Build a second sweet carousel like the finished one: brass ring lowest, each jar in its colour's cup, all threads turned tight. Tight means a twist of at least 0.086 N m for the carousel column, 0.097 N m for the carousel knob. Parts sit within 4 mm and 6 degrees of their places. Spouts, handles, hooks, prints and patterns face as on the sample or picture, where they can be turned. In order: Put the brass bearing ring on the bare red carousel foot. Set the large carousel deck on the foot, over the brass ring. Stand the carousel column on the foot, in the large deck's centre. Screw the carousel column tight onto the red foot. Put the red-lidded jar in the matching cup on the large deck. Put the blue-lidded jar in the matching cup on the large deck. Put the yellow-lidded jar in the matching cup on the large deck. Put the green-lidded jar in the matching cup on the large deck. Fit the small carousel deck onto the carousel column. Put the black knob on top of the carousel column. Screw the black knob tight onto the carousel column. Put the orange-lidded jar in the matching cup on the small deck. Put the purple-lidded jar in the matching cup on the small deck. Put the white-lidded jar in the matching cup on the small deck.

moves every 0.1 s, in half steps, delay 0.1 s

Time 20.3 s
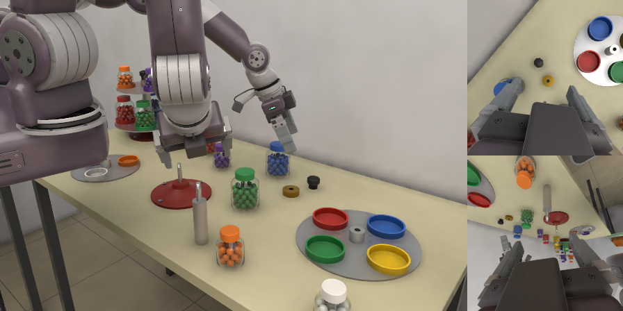C522 R480565415498573569402513483094e470455379 L533587484539592503483510402094e451496479

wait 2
L496498500
hold
L496496500
hold
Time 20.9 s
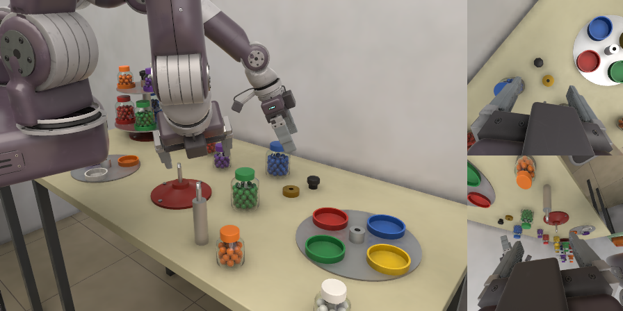C522 R480565415498573569402513483094e470455379 L533587484540592502483510402094e451495479

hold
hold
L496514502498500501470
L496532500496500500500
L497556499493502499500
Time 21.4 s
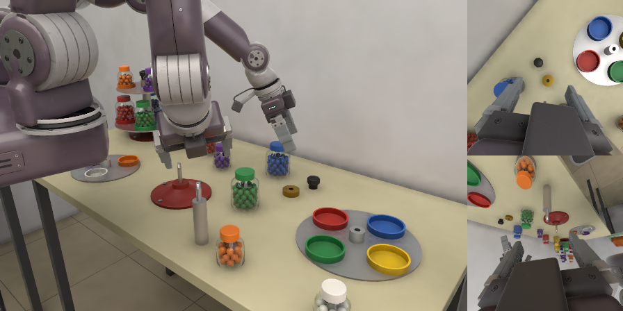C522 R480565415498573569402513483094e470455379 L533587484539592502483510402073e452496479

L499572498490502498500
L499582498490502498500
L497578499491502500500
L497558499493502499500
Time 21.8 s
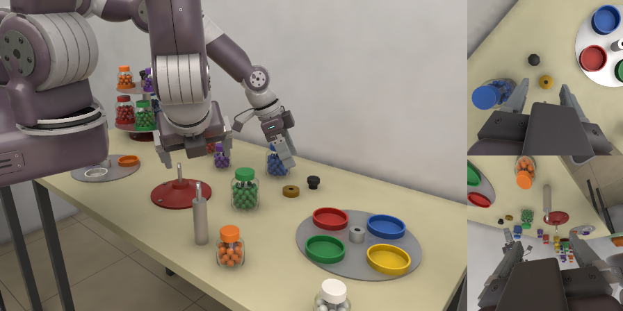C522 R480565415498573568402513483094e470455379 L533602483539592496482504402064e454508481

L497536499
L498518501
L496506502499500498500
hold
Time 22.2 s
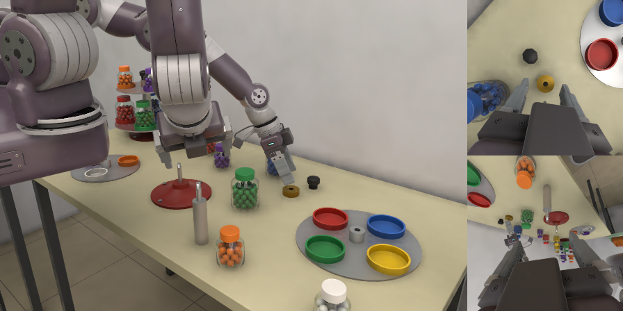C522 R480565415498573568402513483094e470455379 L533611483540592493481501402064e454516482

L497498499
hold
hold
hold
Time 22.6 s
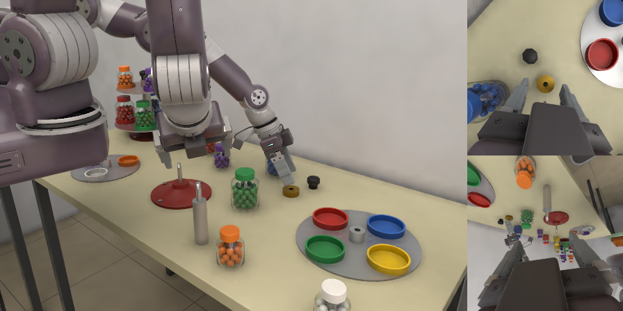C522 R480565415498573569402513483094e470455379 L533611483540591493481500402064e454516482

L497508499
L496520497
L498534496
L503538496
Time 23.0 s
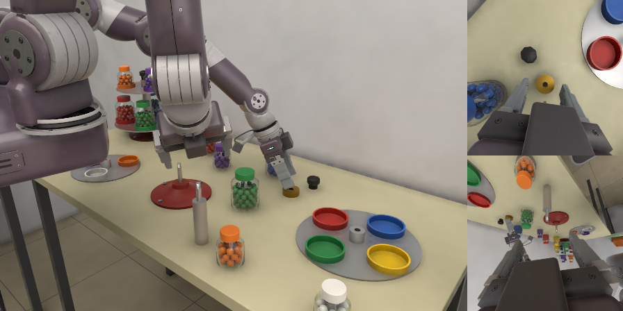C522 R480565415498573569402513483094e470455379 L533614483540591493481500402064e454519482

L503534496
L501522497
L500510500
L498500501
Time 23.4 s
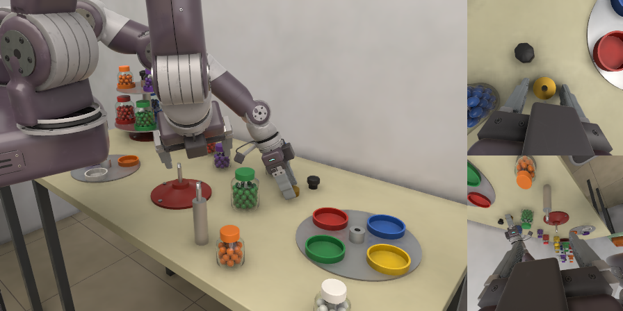C522 R480565415498573568402513483094e470455379 L533621482540591492481500402064e454527481

hold
hold
R506492504500500500460 L498498501500500500460
R518488505497498499460 L498498501500500500460
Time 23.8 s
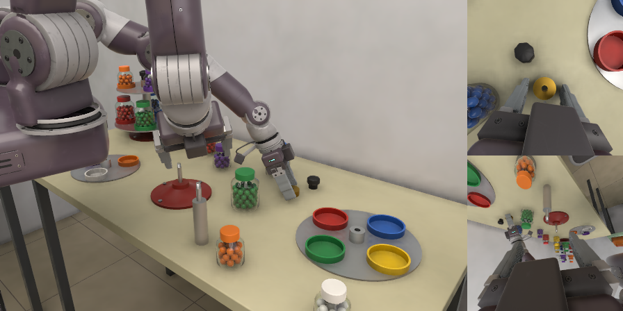C522 R480565415498573569402513483093e470455379 L533621482540591493481500402064e454527481

R535498508491490500467 L498498501500500500460
R551514509486482498500 L498496501500500500490
R562526511481476498500 L496484502500500500490
R571534511478474495500 L495470503500502500490
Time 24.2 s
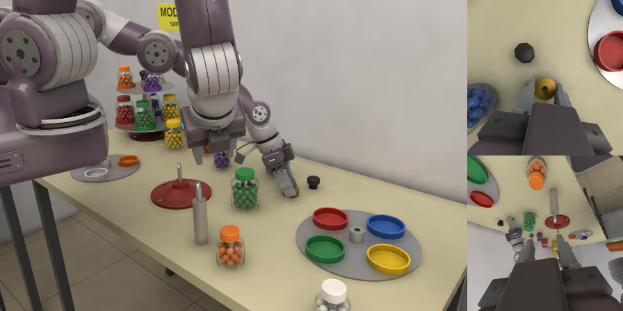C522 R489567417493578562404512474046e473454384 L533621482540591493481500402041e454527481

R574538512477474493500 L483452506499506498500
R574538512476474491500 L468442513500514500500
R573538510476472491500 L450442521500526500500
R575540509477472489500 L435450530500534500500
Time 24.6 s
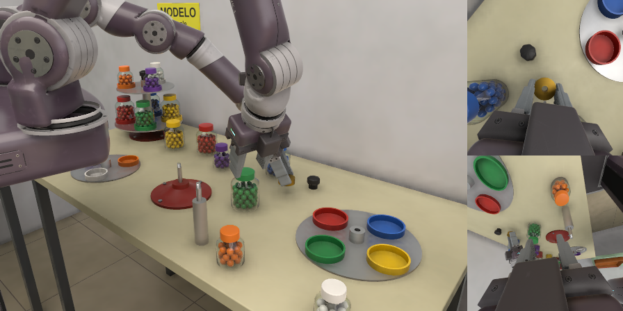C522 R505575419485587546412509453046e484460392 L530612484540591490474501403041e453516483

R578542510477474489500 L424458535498538501500
R578542510476474487500 L419464535501538502500
R578540510478472486500 L415470531501540502500
R578540510480472485500 L412470525501540502500
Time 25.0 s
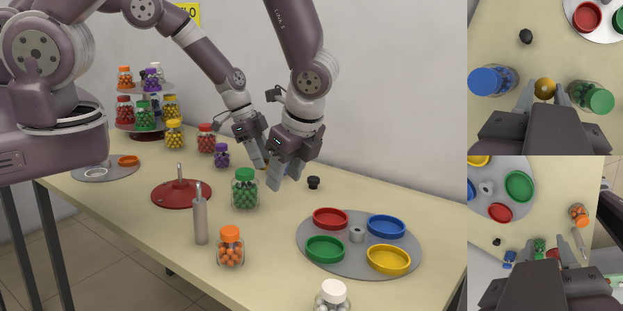C522 R521584421484595528424506435046e493468400 L514604491536591480450501414041e445504490

R578540510481472482500 L410470515501540502500
R579542509481472482500 L408472505501540502500
R579542509480472481500e519538522 L405472500498540501500e451468509
R580544511482472480500e526564532 L406472493498540501500e470484507
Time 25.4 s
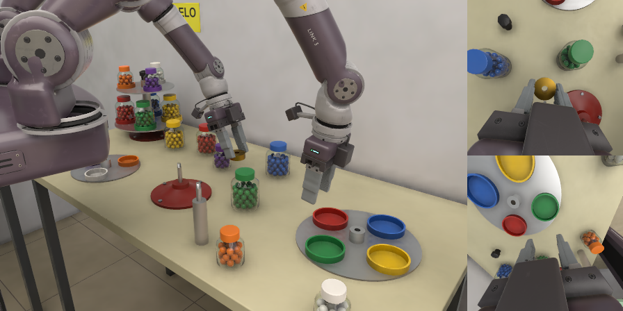C522 R538593424490599512440504420046e500479408 L496598493528591471427501431041e436495494

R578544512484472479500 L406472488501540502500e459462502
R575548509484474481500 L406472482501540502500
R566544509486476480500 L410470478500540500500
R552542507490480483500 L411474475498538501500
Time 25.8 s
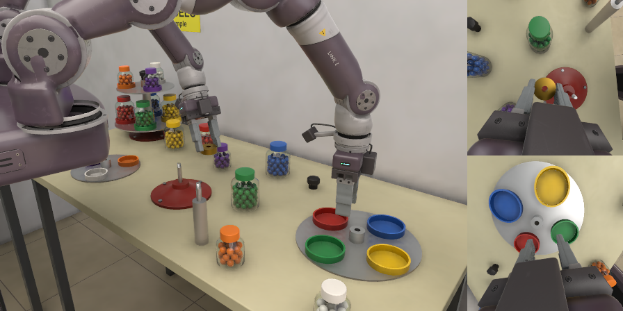C522 R554603426502600500457501410046e505493414 L477592490519591464411501454041e426487494

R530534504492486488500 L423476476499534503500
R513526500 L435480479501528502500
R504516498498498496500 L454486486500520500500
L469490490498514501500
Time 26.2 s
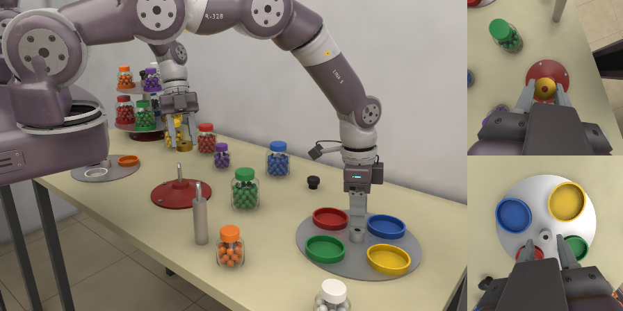C522 R560610427508600496464499407046e507503416 L463588485511592461403500475041e418480492

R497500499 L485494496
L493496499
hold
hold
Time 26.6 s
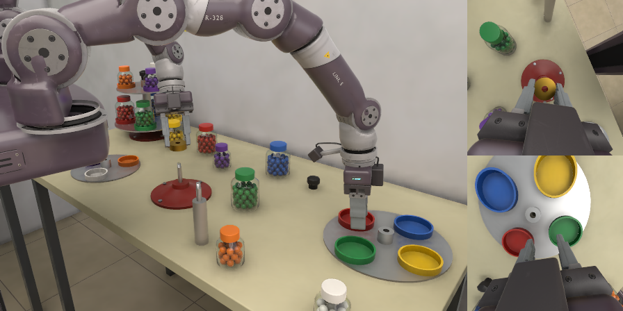C522 R561610427509600496464500407046e507504416 L460587485508591460402500479041e417479491

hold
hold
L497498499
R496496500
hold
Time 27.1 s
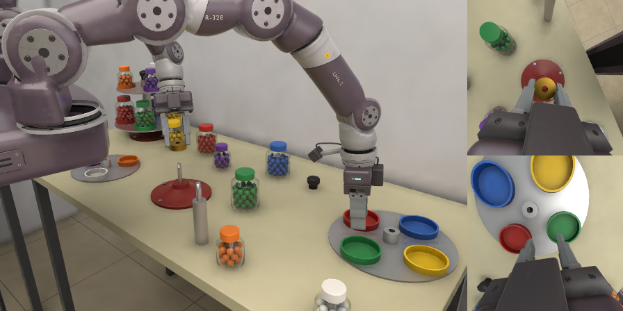C522 R561610427509600496464500407046e507504416 L460588484508591460402500479041e417479491

hold
hold
R502486499500498500500 L496510500
R507478497499496498500 L495524498
R510480498501486497500 L496536495
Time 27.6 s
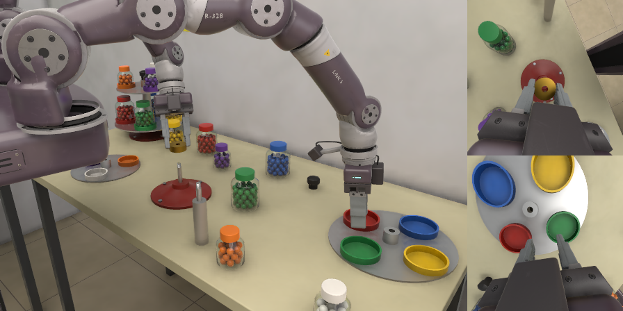C522 R561608427509600496465500406046e507503416 L460589484508591460402500479041e417480491

R510490498500476496500 L496542497
R512494497497468495500 L497536499
R512496497497464495500 L498528501
R514496496499462494500 L496522502
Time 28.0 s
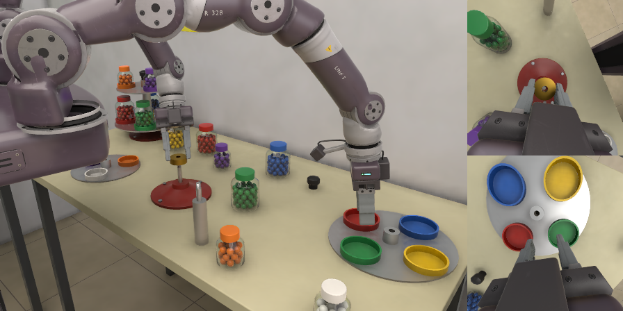C522 R564607426513599498483500401046e507502415 L460598484508591460402499479041e420486492

R514498496499462494500 L496520500
R514498496499462494500 L497522499e516516506
R513498499501464493500 L497528499
R513498499501464493500 L497536499
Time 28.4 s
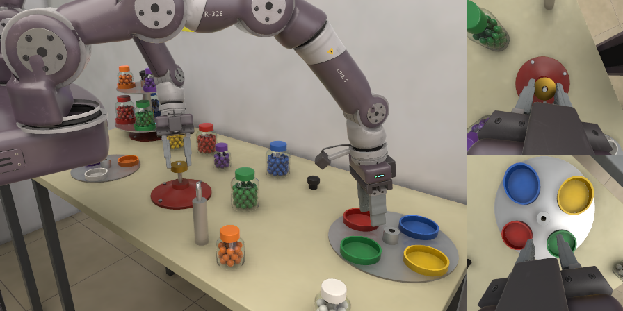C522 R567607426517599502511500401046e507502414 L460603484508591460402500479041e422489493

R513498499501464493500 L496540500
R514498498501462493500 L496534500
R513500499501462493500 L498524501
R513500499502462495500 L497510499
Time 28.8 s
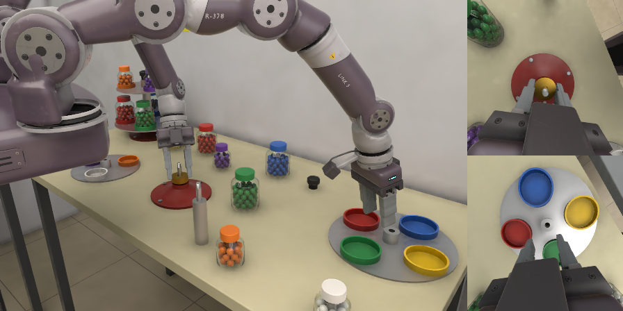C522 R571607426520598508537500407046e508503411 L460611484508591460402500479041e425496494

R511500499502462495500
R513498499504462494500
R511500499504462494500
R511500499504462494500
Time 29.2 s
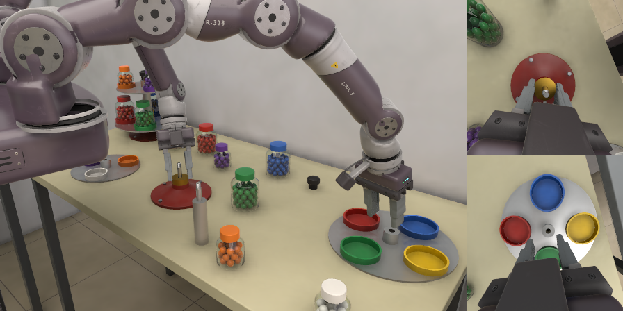C522 R574608425521597516561500421046e509506408 L460611484509591460402500479041e425497495

R510500498505464496500
R510500498505468496500
R506500499503472496500
R504498500501478497500
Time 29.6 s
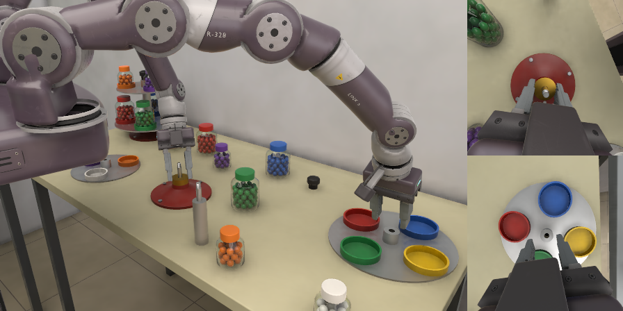C522 R576608425518595524579500438046e510511405 L460611484509591460402500479041e425497495

R503498501501486497500
R498498501502494499500
hold
hold
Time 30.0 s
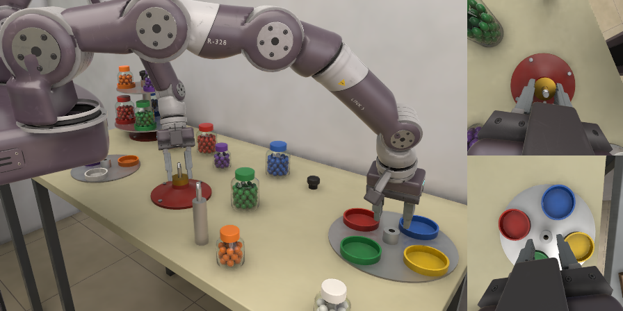C522 R577608425517595526584500446046e510513404 L460611484509591460402500479041e425497495

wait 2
R499510503 L497502499502500499529
R500524504 L497500499
R500540504 L497486499
R503544505 L497468504
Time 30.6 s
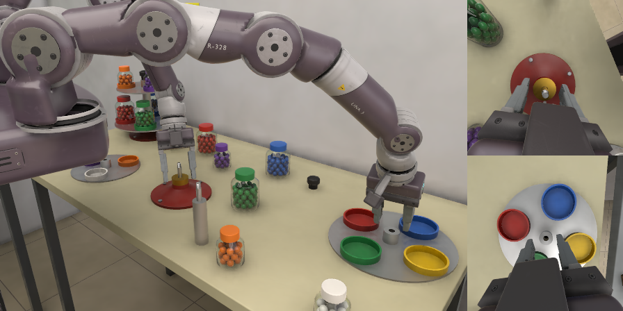C522 R577611426517595526584500446046e510517404 L460612484509591460402500479070e425497494

R500538504 L500448513500498500500
R500524504 L500438524501494502500
R499510503 L503446534504482503500
L504464538505470502500
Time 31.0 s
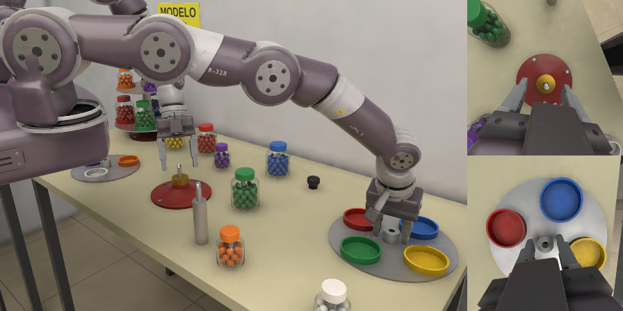C522 R578619426516595526584501446046e510527404 L460602486510592461403500477070e422489494

L507474539505464502500
L506480541506462504500
L507484543506462504500
L506486546506464504500
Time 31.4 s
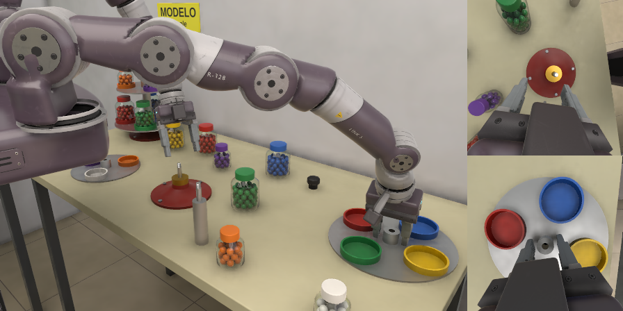C522 R578620427517595526584500446046e509528404 L462596494516593468411500454070e419483496

L506488546506464504500
L506490546506462504500
L504494547506462504500
L504494547504462503500
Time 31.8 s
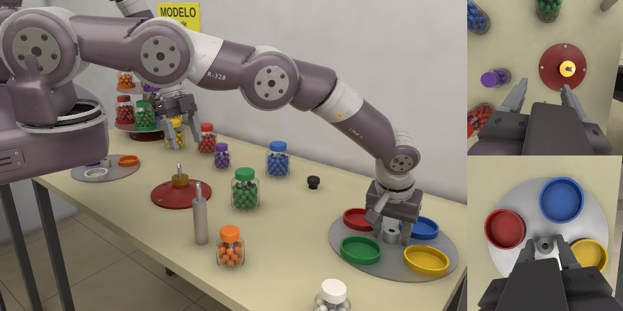C522 R578620427517595526584500446046e509528404 L464594504521595477427500432070e418481498

L506494546502462504500
L507496548504462503500
L505498548503464501500
L504498547501462502500
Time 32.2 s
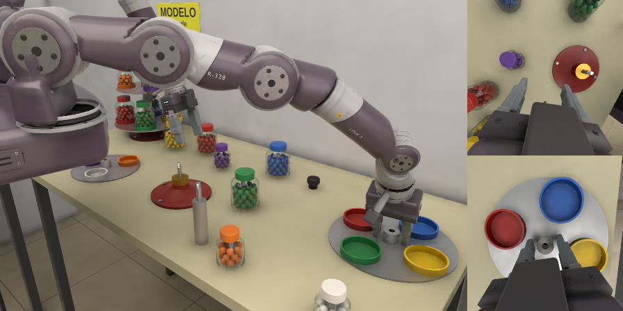C522 R578620427517595526584500446046e509528404 L465593514524596485448500414070e419480501

L504498547501462502500
L504498547501462502500
R496498500 L505498548502462499500
L507498548501462497500
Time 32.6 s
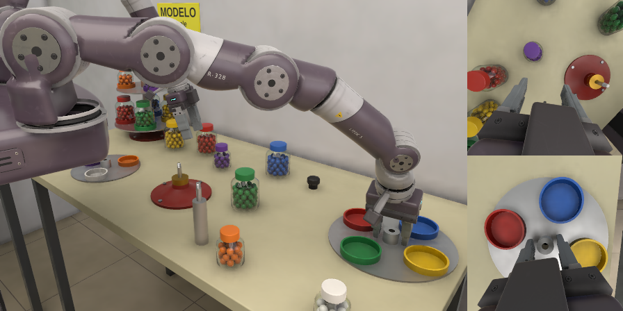C522 R578620427517595526584500446046e509528404 L467593524525596493474499403070e420479505

L506498546501462497500
L504498547499462498500
L504496547501462497500
L504498547501462497500
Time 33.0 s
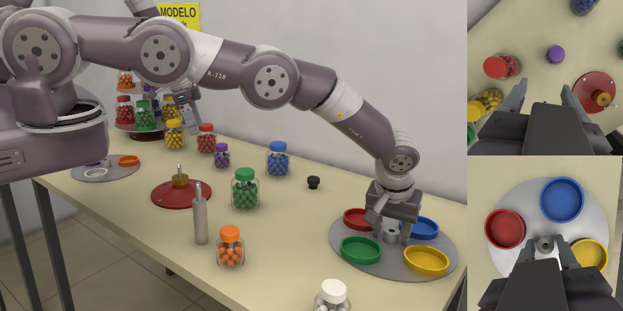C522 R578620427517595526584500446046e509528404 L468593533527596500501500400070e421480509

L504498547501464497500
L504498547500462496500
L504496547502462495500
L504496547503462496500
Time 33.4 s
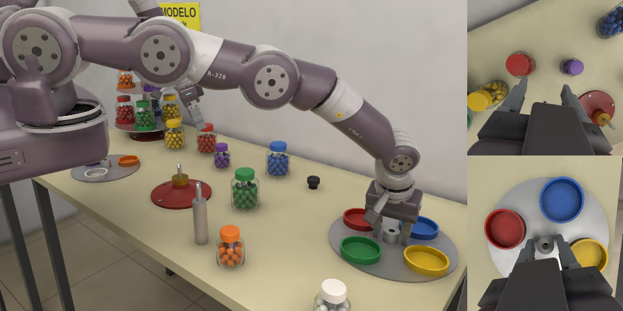C522 R578620427517595526584500446046e509528404 L470593543528596508529499404070e423480513

L504498547503462496500
L506498546502464495500
L504498542502466495500
L501498535503472496500
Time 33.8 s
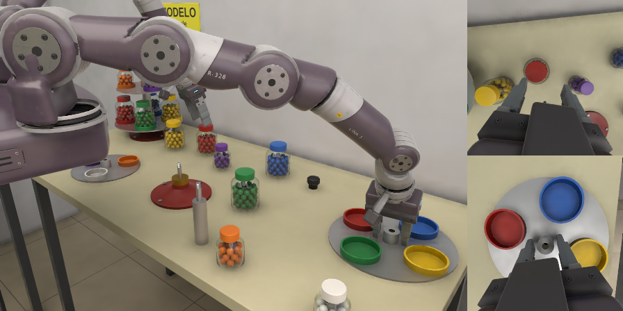C522 R578620427517595526584500446046e509528404 L471593553527595517554500416070e426480517

L498498525503478496500
L499498516502486499500
L497498508502492499500
hold
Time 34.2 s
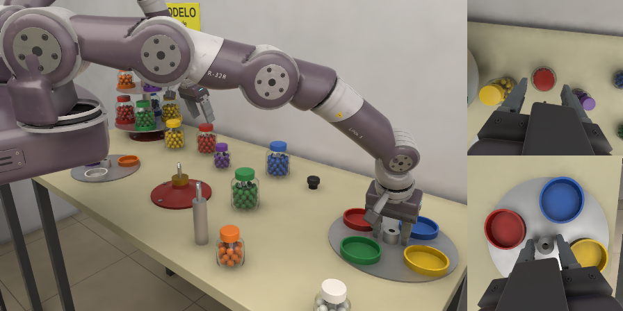C522 R578620427517595526584500446046e509528404 L472593559525594522567500425070e428480520

hold
hold
hold
R497496499500498500460
R497496499500498500460
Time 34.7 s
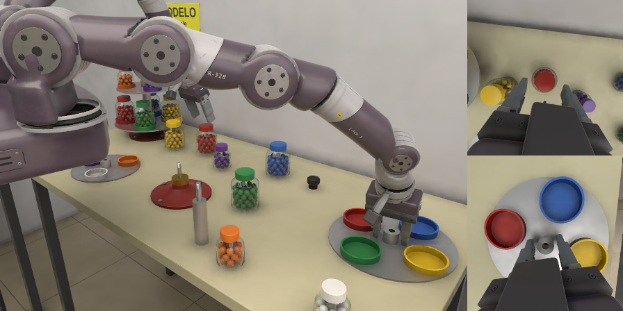C522 R578620427517595526584500446046e509528404 L472593559525594524568500426070e428480519

R497498499500500500460
R496498500500500500490
R496498502500500500490
R496498502499500498490
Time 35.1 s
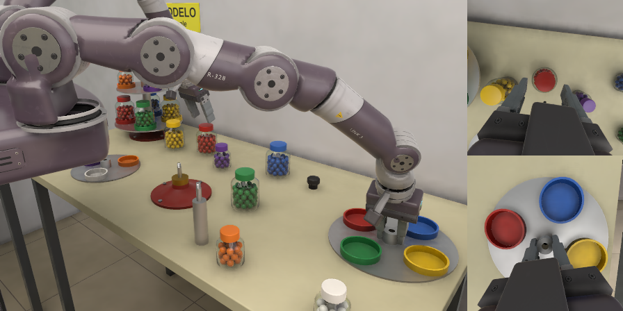C522 R578620427517595527584500446030e509529404 L472593559525594524568500426070e428480519

R496492500
R497482499
R497464499
R494446501
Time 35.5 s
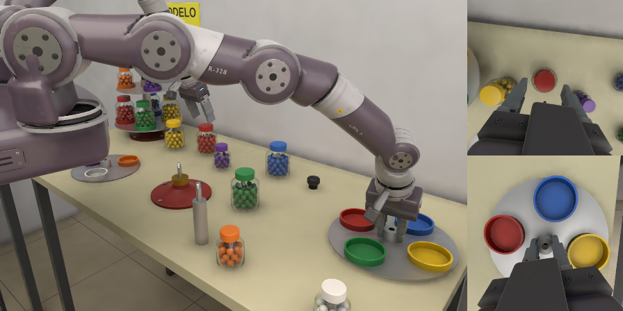C522 R578618427517595526584500446029e510526405 L472593560525594524568500426070e428480519

R486430504500498500500
R475420512501492502500
R459416521501486502500
R437420531500480500500
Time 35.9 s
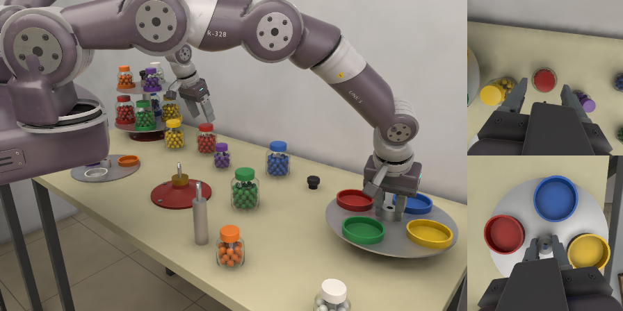C522 R575604428516595527586500449029e510510405 L472593559525594524568500426070e428480519

R419436540500474500500
R407452548499472503500
R402468550499472503500
R400480551501472502500
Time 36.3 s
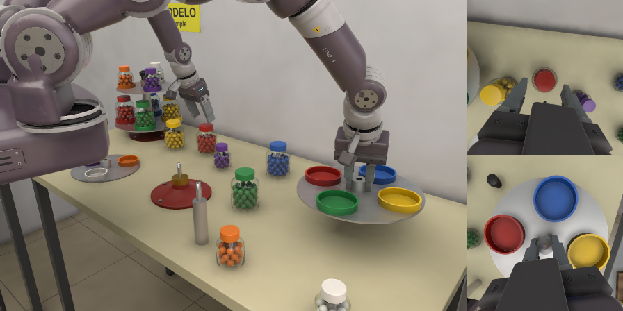C522 R559592436512595529594499465029e504490409 L472593559525594524568500426070e428480519

R398486552501472502500
R397490553501474502500
R397492553500474500500
R397494553500472500500
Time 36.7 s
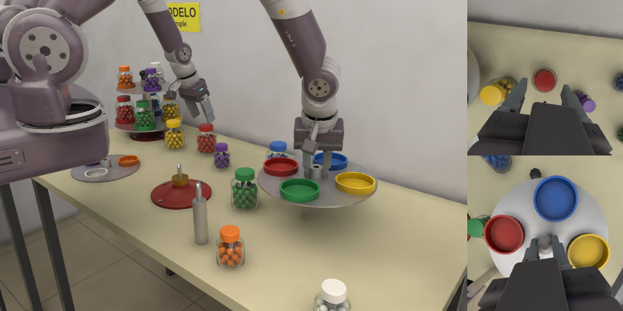C522 R538590447506595531599500483029e496479415 L472593560525594524568500426070e428480519

R398494552501472502500
R397494550501472502500
R397494550501472502500
R396492551501472502500
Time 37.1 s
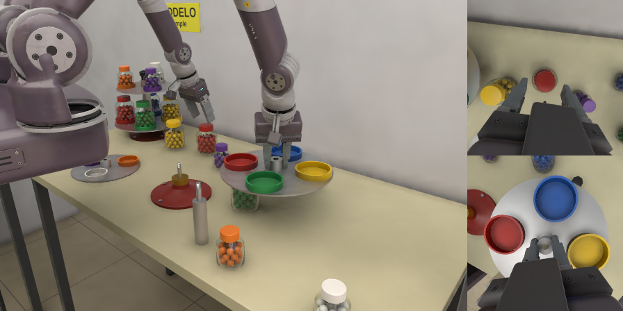C522 R517589457500595531600499503029e487474422 L472593560525594523568500426070e428480519

R398492552501472502500
R397494550501472502500
R397494550501472502500
R396494551501472502500
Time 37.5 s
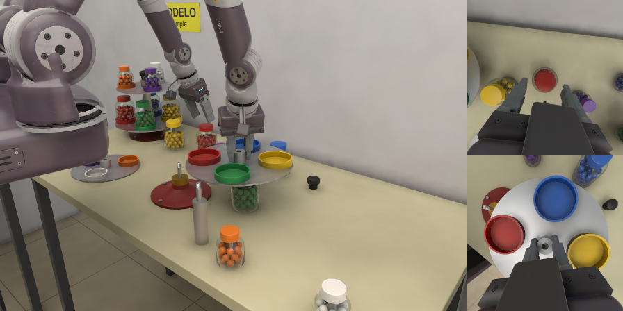C522 R496589467493595530598500522029e477471430 L472593560525594523568500426070e428480519

R396494551501474502500
R397496550501474502500
R403498547503474501500
R410500544503474501500e458502537 Le500502500
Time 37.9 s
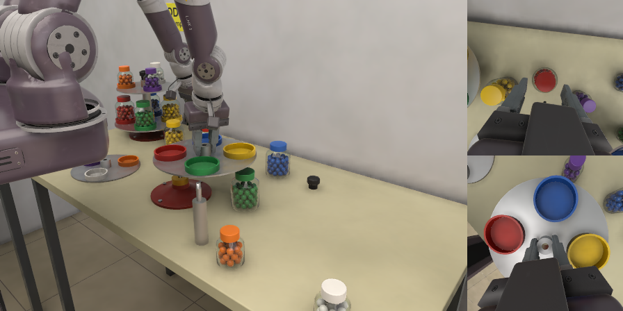C522 R475588478488595528592500540029e466470437 L472593560525594523568500426070e428480520

R424506535501478502500 L499498498
R438512529501482502500
R458516519501488502500
R476516511
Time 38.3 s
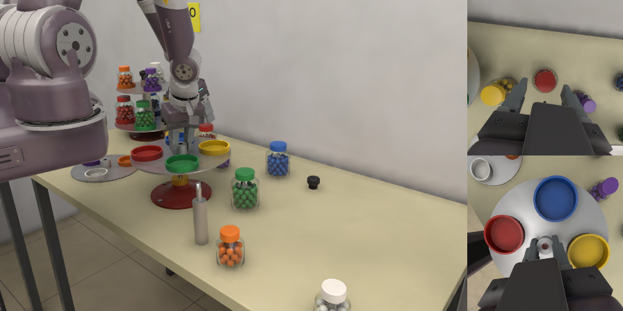C522 R461590485483595526585500553029e458471444 L472593560525594523568500426070e428481520

R490514502
R497506499502500499500
hold
hold
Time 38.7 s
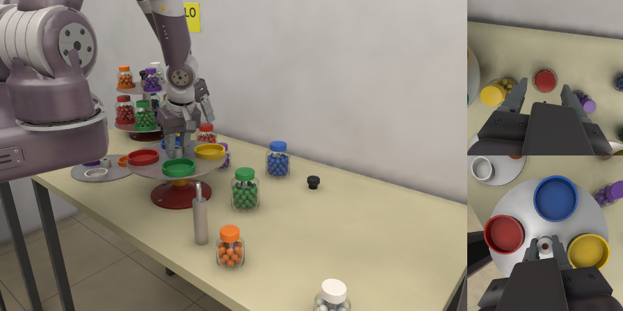C522 R459593486483595526584500554029e456474445 L472593560525594523568500426070e428481519

hold
hold
R499498498
hold
R501498497
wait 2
